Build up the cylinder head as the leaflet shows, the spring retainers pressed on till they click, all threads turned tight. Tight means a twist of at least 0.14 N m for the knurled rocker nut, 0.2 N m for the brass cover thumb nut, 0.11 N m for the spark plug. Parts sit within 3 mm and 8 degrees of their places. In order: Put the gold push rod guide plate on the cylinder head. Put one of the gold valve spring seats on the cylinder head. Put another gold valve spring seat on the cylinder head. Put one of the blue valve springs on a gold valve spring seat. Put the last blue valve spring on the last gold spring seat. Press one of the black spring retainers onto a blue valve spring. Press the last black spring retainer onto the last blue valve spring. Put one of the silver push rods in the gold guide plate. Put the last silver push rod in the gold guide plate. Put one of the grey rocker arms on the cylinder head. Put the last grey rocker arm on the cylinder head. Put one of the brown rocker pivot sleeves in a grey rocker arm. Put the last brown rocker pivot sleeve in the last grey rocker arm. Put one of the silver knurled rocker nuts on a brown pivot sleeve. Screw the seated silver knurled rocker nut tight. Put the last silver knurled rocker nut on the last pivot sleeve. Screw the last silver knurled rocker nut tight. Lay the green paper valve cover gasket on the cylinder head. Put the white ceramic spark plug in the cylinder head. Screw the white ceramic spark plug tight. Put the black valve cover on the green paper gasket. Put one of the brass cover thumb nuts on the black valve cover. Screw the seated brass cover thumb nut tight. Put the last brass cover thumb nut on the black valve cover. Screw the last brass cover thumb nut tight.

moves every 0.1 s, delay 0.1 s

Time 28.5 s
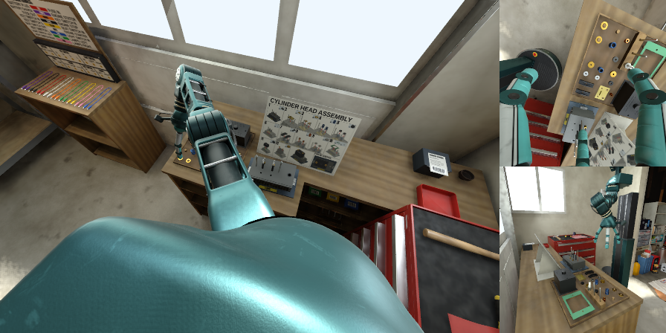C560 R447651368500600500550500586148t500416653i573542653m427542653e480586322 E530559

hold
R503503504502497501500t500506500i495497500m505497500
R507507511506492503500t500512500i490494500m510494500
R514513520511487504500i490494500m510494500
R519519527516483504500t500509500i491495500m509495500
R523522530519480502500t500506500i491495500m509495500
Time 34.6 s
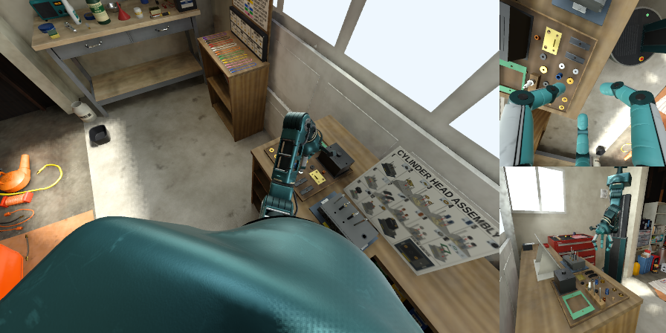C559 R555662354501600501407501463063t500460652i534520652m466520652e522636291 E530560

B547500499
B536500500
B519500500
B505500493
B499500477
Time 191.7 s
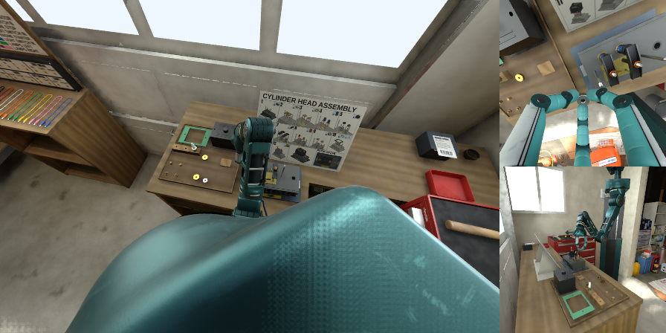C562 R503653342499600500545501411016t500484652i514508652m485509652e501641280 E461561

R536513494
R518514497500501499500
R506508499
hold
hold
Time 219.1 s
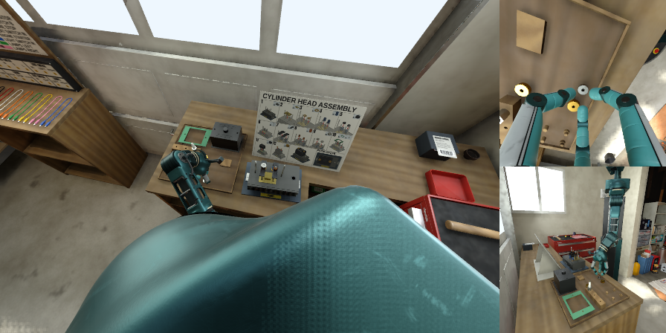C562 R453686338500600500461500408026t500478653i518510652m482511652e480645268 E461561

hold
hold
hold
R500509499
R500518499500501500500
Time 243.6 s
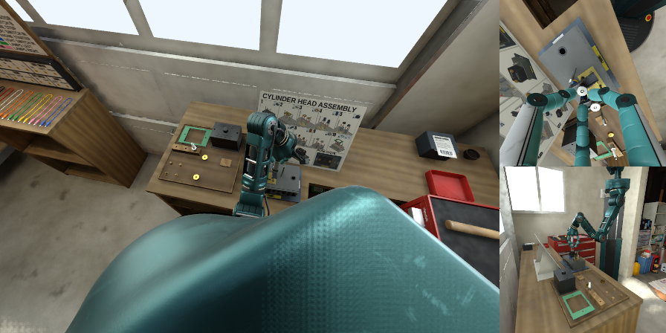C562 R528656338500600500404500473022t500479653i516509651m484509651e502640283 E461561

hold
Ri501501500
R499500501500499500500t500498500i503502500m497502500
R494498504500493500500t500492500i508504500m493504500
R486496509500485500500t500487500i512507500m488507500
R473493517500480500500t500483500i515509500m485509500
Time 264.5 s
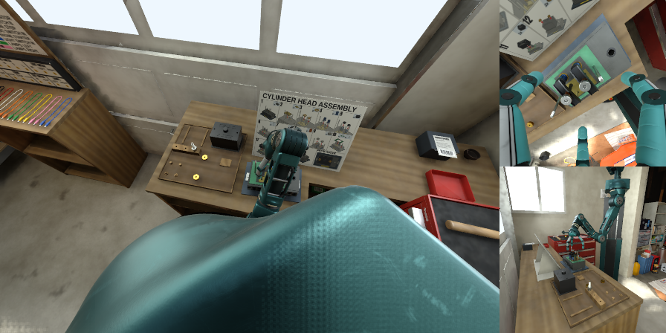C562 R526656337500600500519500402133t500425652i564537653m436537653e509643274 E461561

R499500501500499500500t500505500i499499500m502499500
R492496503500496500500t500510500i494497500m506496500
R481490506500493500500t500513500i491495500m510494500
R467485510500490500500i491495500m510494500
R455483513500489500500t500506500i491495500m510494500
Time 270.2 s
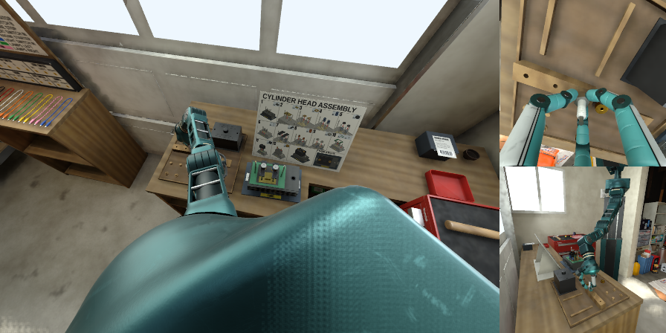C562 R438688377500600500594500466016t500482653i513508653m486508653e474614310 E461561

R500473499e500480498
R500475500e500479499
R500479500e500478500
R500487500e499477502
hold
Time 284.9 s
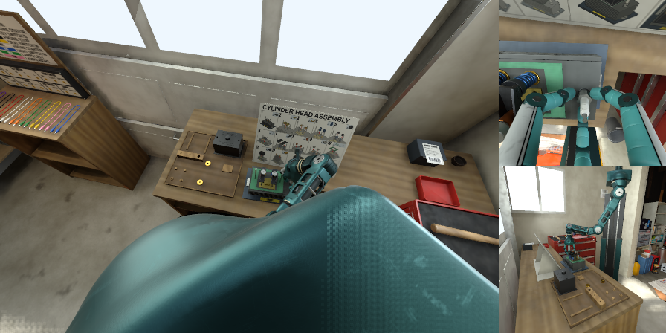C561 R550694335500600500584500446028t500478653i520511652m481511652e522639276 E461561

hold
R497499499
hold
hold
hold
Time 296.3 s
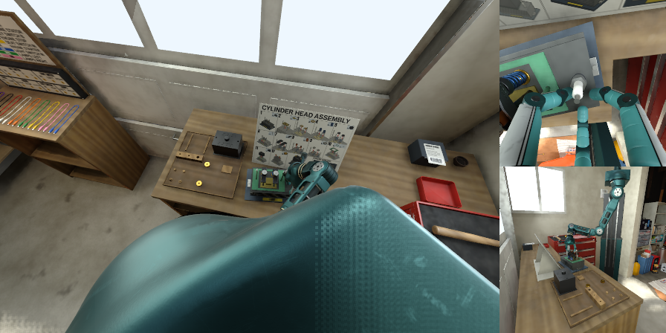C562 R552694329501600500565499424027t500477652i517510651m481511652e517643266 E461561

R492498530i503502502
R476497526
R475500501t500497501
R483501478i497498499
R503503474i491495497
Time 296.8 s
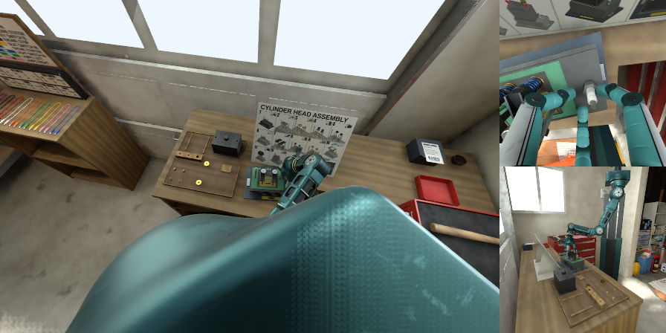C562 R545693335502600501566500425035t500477652i529516655m481511652e514642270 E461561

R522503479i490494497
R515503491t500504499i495497498
R498502509502496500500i499500500
R490502514501481500500t500501500
R495502510500463499500
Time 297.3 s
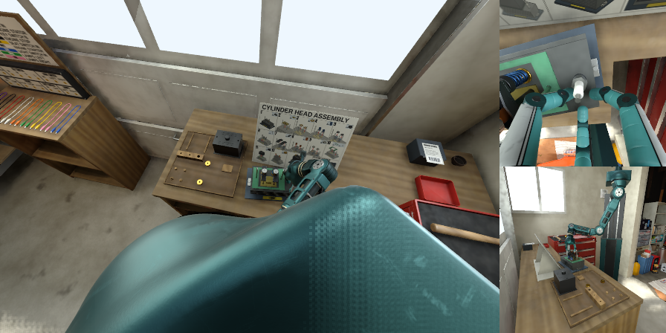C561 R550694334501600501569500427027t500478652i518511652m481511652e518642271 E461561

R495502504500467500500
R492502497500483500500t500498500
hold
R491500491t500497500
hold
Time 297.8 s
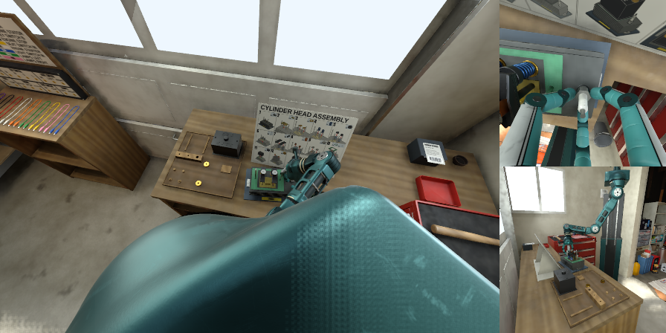C562 R550694335499600501588501453028t500478652i520511652m481511652e522638275 E461561

Rt500497501
Rt500499501m501499500
R488500490501495497500t500504500m504498500
R484500487501494497500t500505500
R483500486t500501500m504498500
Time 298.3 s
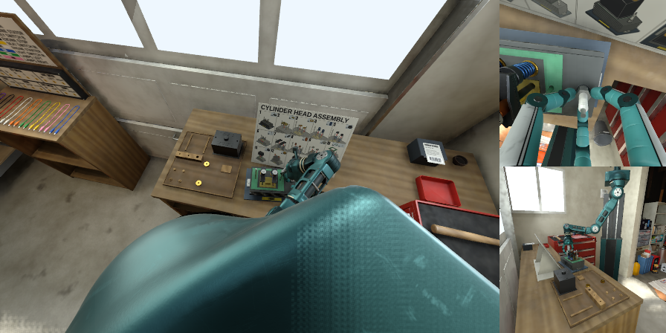C562 R550694334500600500588500453026t500480653i520512653m482510652e522638275 E461561

Rt500498500m504498500
R497497497501500499500m504498500
Rt500498500m504498500
Rm504498500
Rm504498500
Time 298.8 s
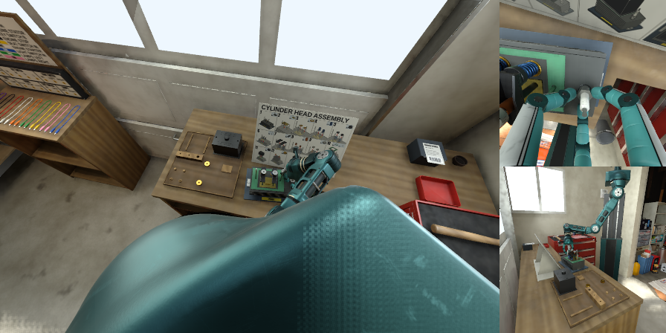C562 R550693335498600499588502452023t500479653i521512653m487507652e523637276 E461561

Rm504498500
Rm504497500
Rm504497500
Rm505497500
R498499499500500500500t500503499i496498498m503498498
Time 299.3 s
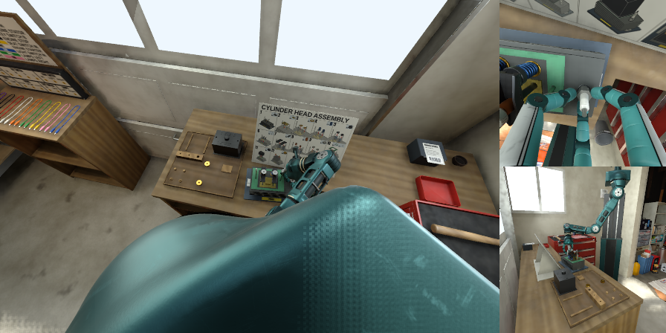C562 R550693335499600500588501452019t500480653i521512653m493504653e523638276 E461561

Rt500506497i492495496m506496495
Rt500509496i488493494m510494492
hold
R499499500500500500500i488493495
Rm509495494
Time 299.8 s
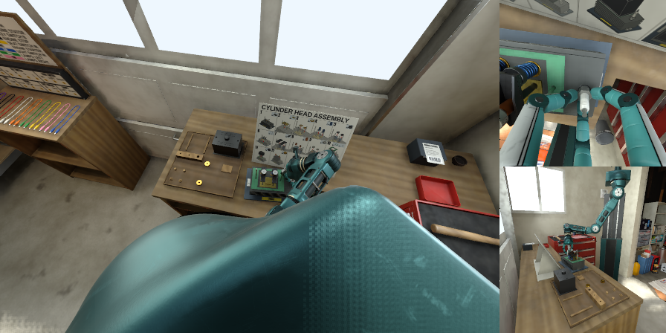C562 R550693335499600499588501452015t500483651i520511652m494503652e523637277 E461561

hold
hold
R499500500500500500500
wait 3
Rt500506498i488494495m509496495
Rt500503499i494497498m504498498
Rt500499500i500500501m499500500
Ri501501500
Rt500498500i501501500m499501500
Rt500498499i502501499m498501499
Rt500496500i503501500m497502500
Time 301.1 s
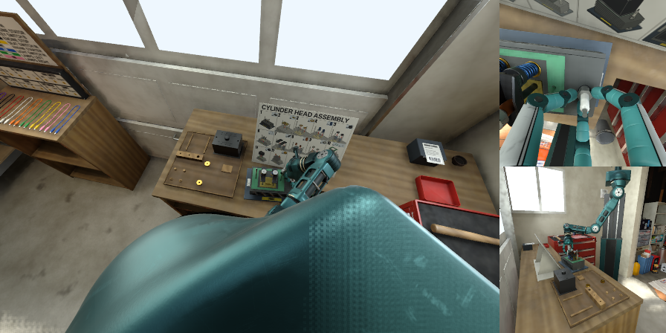C562 R550693335498600499587501452018t500481652i521512653m493504652e524637277 E461561

Rm498501500
Rt500497500i501501500
R499499498501510498500t500498500i499499500
R498500497502528497500i497498500
R503499502501530498500t500500501i496498500m497502500
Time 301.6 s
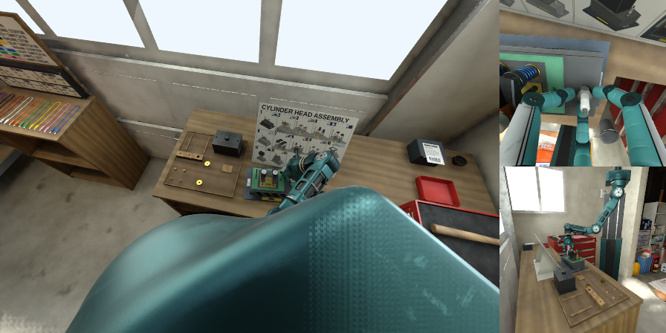C562 R550693335500600500582500443024t500477651i523513653m490505652e522638276 E461561

R511499510501517500500t500501501m491505501
R502499514m491505501
R478501509m492504500
R470501492m496502500
R480500470
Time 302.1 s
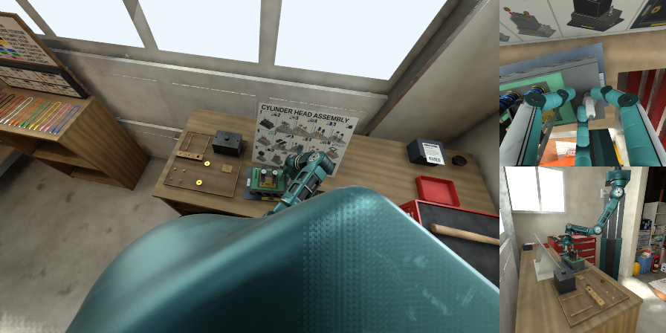C562 R546693339501600501567500426032t500477652i525514654m481511652e518640273 E461561

R501502464i491495497m499500500
R523503473i482489495
R526503495i487493496
R517499522t500502500i497498499
R496498531t500501500i501501501
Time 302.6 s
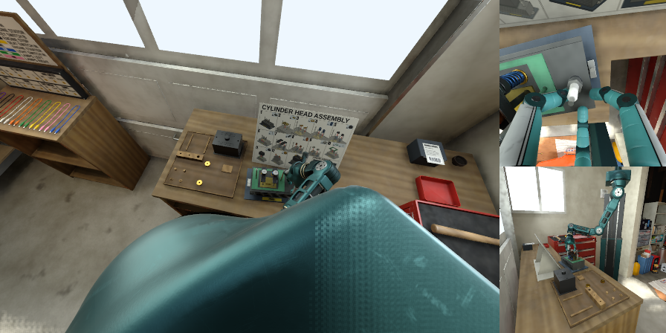C561 R552694332499600499567500426027t500478652i517510651m480511652e519642270 E461561

R479497528i503502501
R476499507t500496501
R481502480
R494503474i489493497
R506504488i483490495
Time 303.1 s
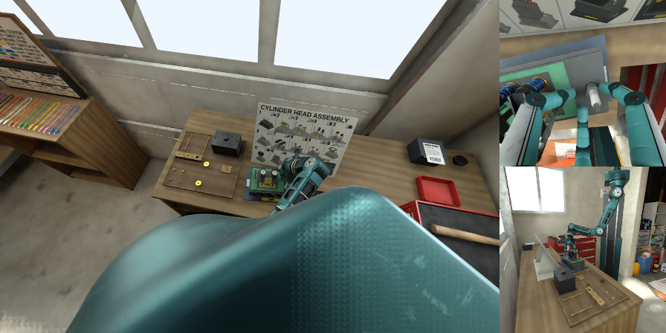C562 R544693332501600502567500426038t500477652i531518655m480511652e514643267 E461561

R509503500499486500500i485491495
R507502501500465500500t500502500i487493495
R502501502500464501500i490494496
R496501500500478501500t500502500
hold
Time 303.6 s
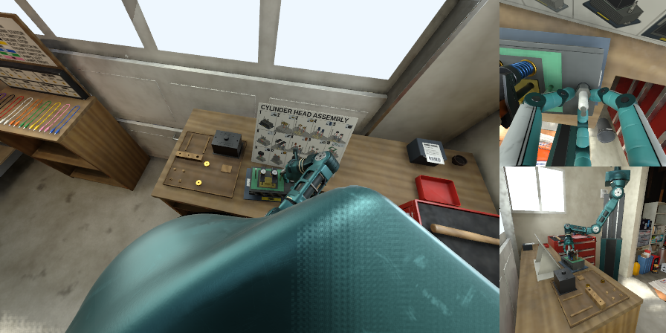C562 R549694333500600498588500452025t500477653i515508650m480511652e520638275 E461561

Ri499499500
Ri501500500
Ri502501500
Rt500502500i500500501
R487500498504493499500t500505500i499499502m504498500
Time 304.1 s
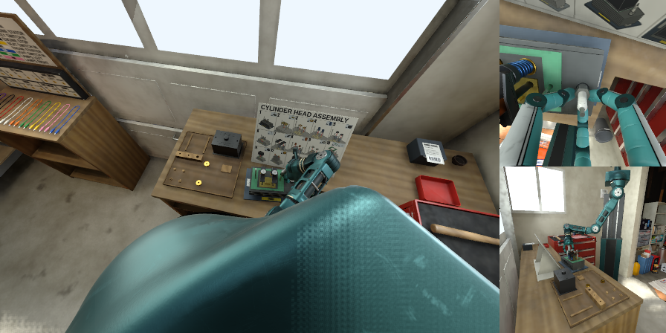C562 R550694334500600498588499452024t500478652i514508650m480511652e522638276 E461561

R483500498505491499500
R482500497505491500500t500499500i498499501m504498500
R482501497t500499499i496498500m504497500
R496499499500500499500m504498500
R496498499i496497500m504498500
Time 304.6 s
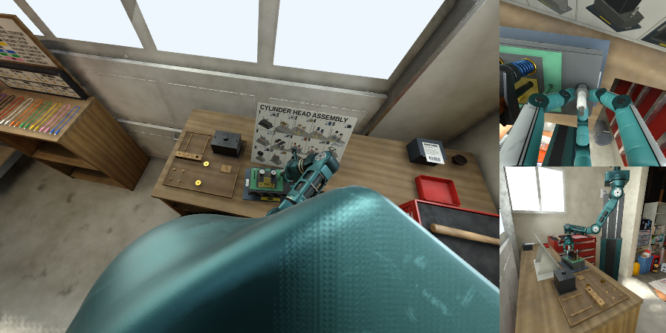C562 R549694334499600500588501453019t500479653i513508653m485509653e520638275 E461561

Ri495497500m504497500
Ri494496499m504497500
R496500499i492496499m505497500
R500500500500500500500i492495498m505497500
Ri492495498m505497500
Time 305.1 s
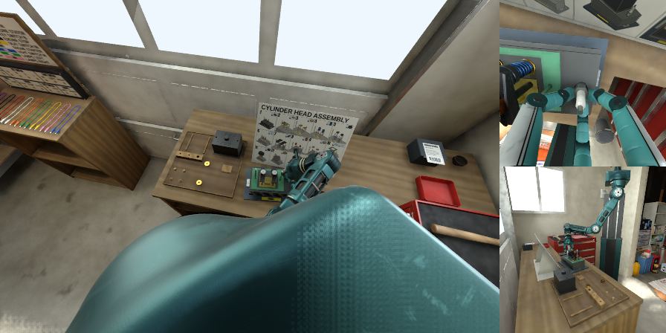C562 R550694334500600499587499451014t500478653i512507655m491505653e522638276 E461561

Ri494497497
Rt500506498i491495495m504498497
hold
R501500500500500500500
hold
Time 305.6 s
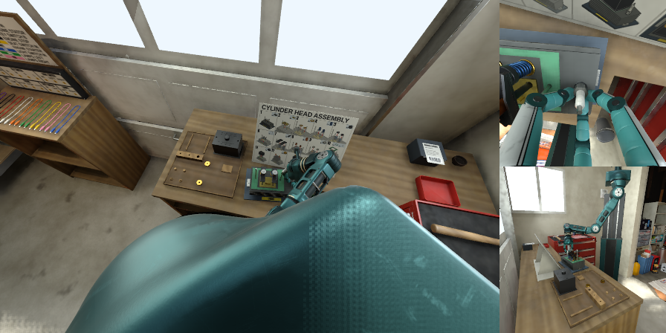C562 R551694334500600498586499450009t500478653i510506655m496502651e523637277 E461561

hold
hold
Rt500505498m499500500
Rt500504498i497498497m496503501
Rt500501499i505503498m489506502
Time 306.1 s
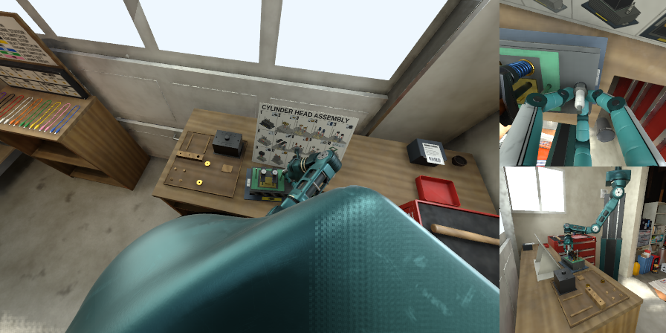C562 R552694334500600498586499450010t500477653i510506654m496503650e524637277 E461561

Rt500500499i510506498m486508502
Ri510506499m488507501
R500500501i508505500
Ri503502500
Rt500502499
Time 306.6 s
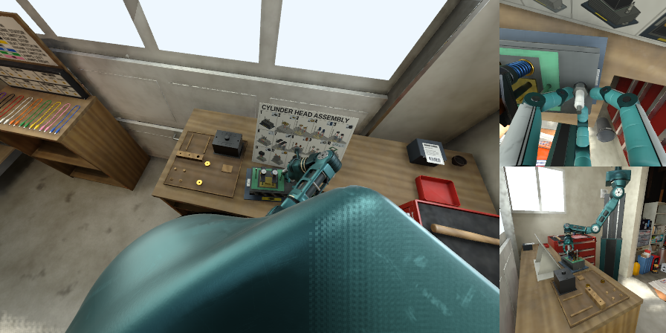C562 R552694334500600498586499450029t500476653i520511652m481511652e524637277 E461561

R499500500501502499500
R497500500503517499500
R496499498503530500500
R503498489502523500500
R510498487501509500500t500501500
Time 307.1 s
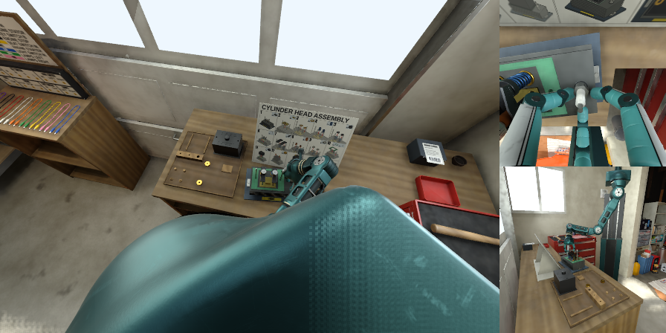C562 R551694334500600501570500429029t500477652i520512652m481511652e520641272 E461561

R511499507500502500500
R504500528t500505499
R487499529
R476498519
R477502489t500498501
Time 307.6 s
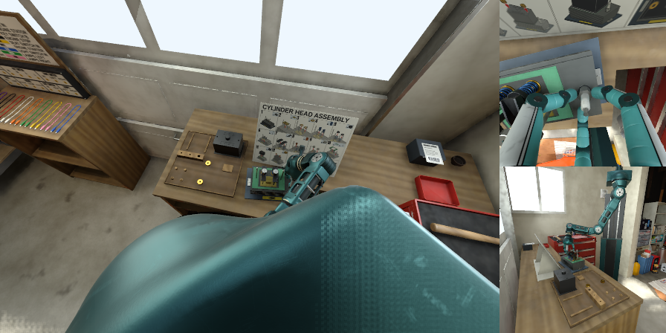C561 R549692340501600501568501426030t500480652i524514653m481511652e521640276 E461561

R490503468t500498500i493496498
R511503467t500498500i487492497
R525500485t500499500i486492496
R521500509i495497498
R507499531i500500501
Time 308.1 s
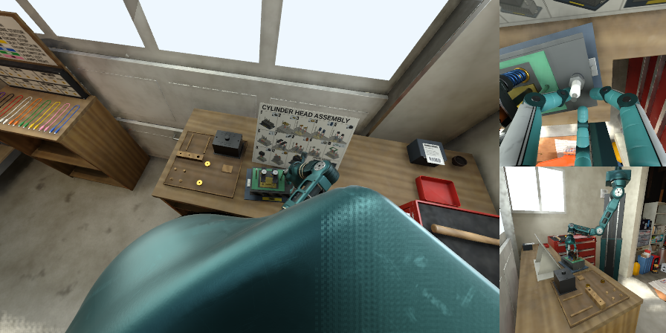C561 R553693331500600500567500426027t500477652i518510652m481511652e519642269 E461561

R486499531i503501501
R478499522t500495502
R488504500
R503505484500495500500t500499500
R505503482500477500500i492495498
